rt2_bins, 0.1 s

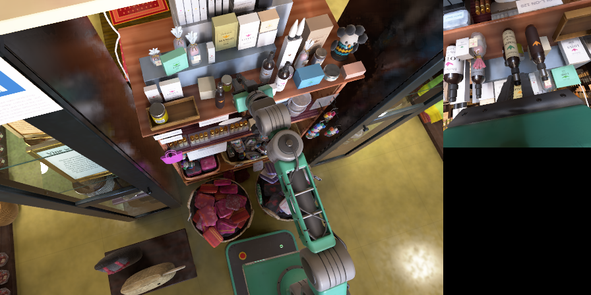R 766 80 144, 81 9 -58, -11 99 -1, 18. Camera 310 253 950, 29 -8 -95, -22 -97 1

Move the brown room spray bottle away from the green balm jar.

0 128 128 128 128 128 128 167
